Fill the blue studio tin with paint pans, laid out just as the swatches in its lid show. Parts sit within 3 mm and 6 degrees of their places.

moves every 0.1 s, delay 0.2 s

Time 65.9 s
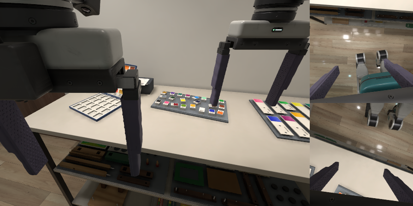C529 R555542326500600500400500501128e598488266 L477544284500600500600500499128e405491270 E501529

hold
R500498500 L500498500
R500492500e500492500 L500492500e500492500
R500484500e500483500 L500484500e500483500
R500477500e500478500 L500477500e500478500
R500473500e498477500 L500473500e501477500
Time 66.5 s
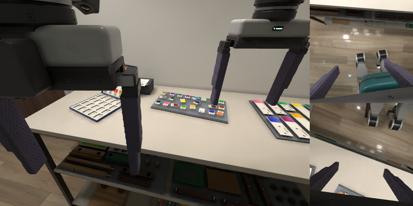C529 R555541326500600500400500501128e598488266 L477544284500600500600500499128e405490270 E501529

R500475500e499478500 L500475500e501478500
R500479500e500479500 L500479500e500479500
R500480500e500480500 L500480500e500479500
R500480500e500480500 L500480500e500480500
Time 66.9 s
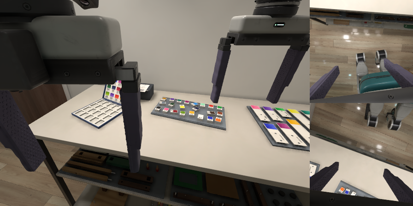C529 R555540326500600500400500501128e597488266 L477542284500600500600500499128e405490270 E501529

R500481500e500480500 L500481500e500480500
R500483500e501480500 L500483500e499481500
R500488500e502483500 L500489500e499483501
L500496500
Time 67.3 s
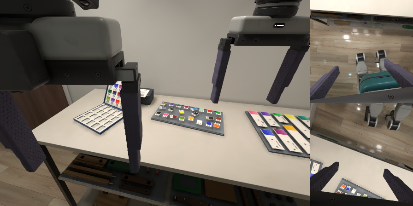C529 R555540326500600500400500501128e597488266 L477543284500600500600500499128e405490270 E501529

R500500500
hold
hold
hold
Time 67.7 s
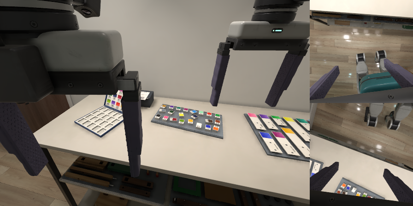C529 R555542326500600500400500502128e598488266 L477544284500600500600500499128e404491270 E501529

B500500502
B500500512
B500500528
R499500500 B500500545
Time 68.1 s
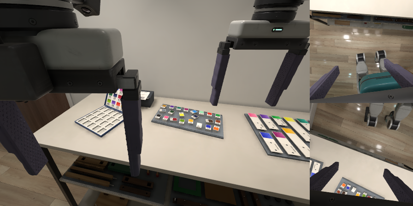C529 R555542326500600500400500501128e598488266 L477544284500600500600500499128e404490270 E501529

R498500501 L498500500 B500500557
B500500564
B500500566
B500500562
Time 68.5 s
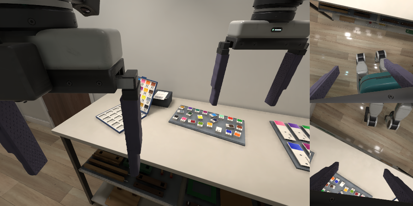C529 R555542327500600500400500501128e598488267 L477544284500600500600500499128e404491270 E501529

B500500552
B500500539
B500500522
R501500499 L501499500 B502500509
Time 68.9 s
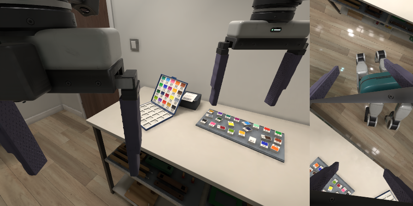C529 R555542327500600500400500501128e598488267 L477544284500600500600500499128e404491270 E501529

R502500499 B510500511
L501500501 B523500524
R499501503 B535501539
B546502552
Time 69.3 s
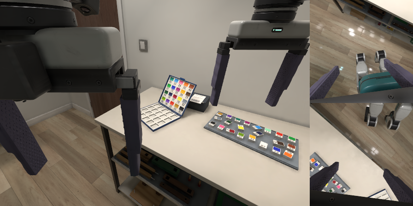C529 R555541326500600500400500501128e598489267 L477544284500600500600500499128e404491271 E501529

R498500501 B554503561
R498500501 L499500500 B559504568
B562505572
B564504573
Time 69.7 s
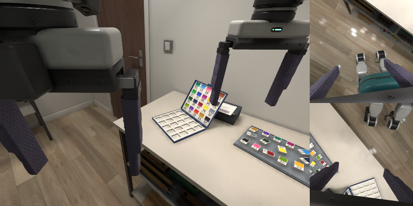C529 R555542327500600500400500501128e597488267 L477544284500600500600500499128e404491270 E501529

B562504570
B557504565
B550503558
B541502548
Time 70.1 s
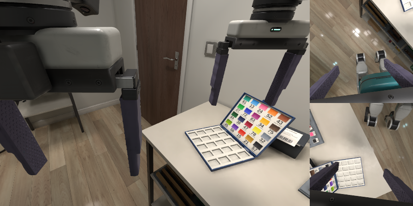C529 R555542327500600500400500501128e597488266 L477544284500600500600500499128e404491270 E501529

B531501535
R501499498 B519500521
R501499498 B507500508
R502499497
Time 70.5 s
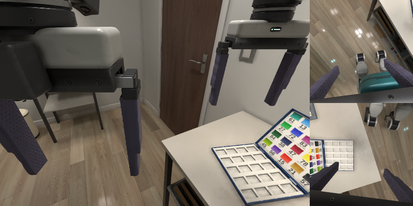C529 R555542326500600499400500501128e598488266 L477544283500600500600500499128e405490270 E501529

hold
hold
hold
hold
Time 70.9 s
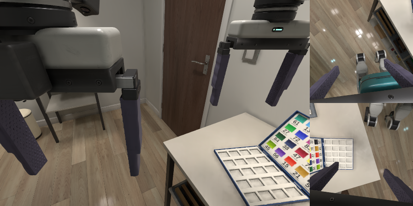C529 R555542326500600500400500501128e598488266 L477544284500600500600500499128e404491270 E501529

hold
E497500
E481502
E452505
E418508
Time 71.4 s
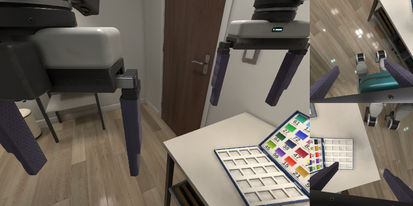C529 R554542327500600500400500501128e598488267 L476544283500600500600500499128e404491269 E500529

E389511
E370513
E364514
E373513
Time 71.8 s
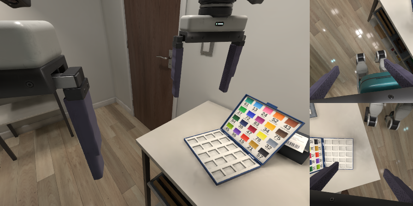C531 R517541339500600500406500466128e578488298 L459543272500600500594500534128e396490233 E480531

E397511
E431507
hold
hold
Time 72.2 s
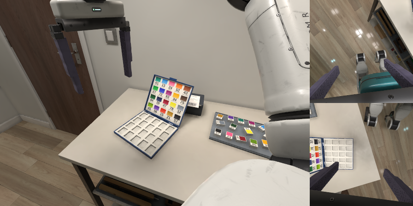C534 R460540333500600500436500423128e533487328 L443542245500600500564500577128e408489180 E450535

hold
hold
hold
hold
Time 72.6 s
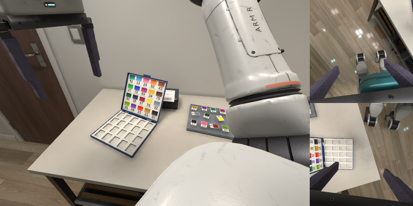C535 R451540329500600500442500418128e525486331 L442542240500600500557500582128e412488173 E445535

R501501500500501500460
R505505501500505500460
R510511503500512500460
R521520507500522500500
R532528510500530500460e533513516
